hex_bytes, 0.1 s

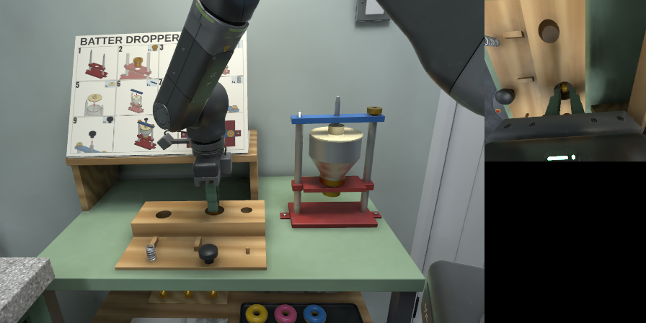R -75 331 615, 1 100 8, 4 -8 100, 17. Camera 392, -1 36 93, 100 4 0

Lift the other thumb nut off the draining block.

8057F2817800800800D91
